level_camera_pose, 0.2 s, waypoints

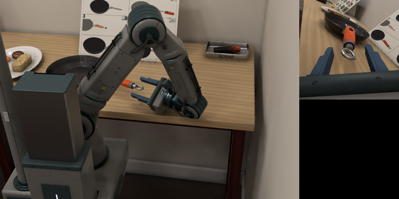R -60 801 1284, -82 2 57, 48 -51 71, 58. Base. Camera 1723, -2 55 83, 100 3 0
R485700571418502557548449571058 B500500500

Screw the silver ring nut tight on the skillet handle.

R485700571418502557526412540058
